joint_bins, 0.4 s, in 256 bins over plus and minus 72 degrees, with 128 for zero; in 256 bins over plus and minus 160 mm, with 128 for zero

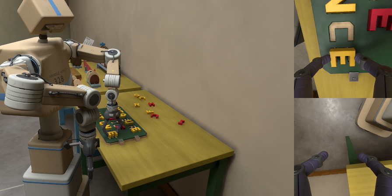R joints 103 61 -116 116 -74 -2 34, 321 -387 102, 0 0 -100, -33 94 0, 59, tips 0 -38 146, 0 37 146. L joints 87 -5 -114 84 -66 -1 29, 338 49 26, 0 1 -100, 87 49 1, 44, tips 0 30 146, 0 -30 146. Torso joints 589. Base. Camera 533 -1136 701, -1 93 -36, 100 3 5

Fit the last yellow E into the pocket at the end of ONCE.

128 128 128 128 128 128 128 120 128 128 128 128 128 128 126 127 127 125 129 128 127 59 128 128 128 128 128 128 128 128 128 128
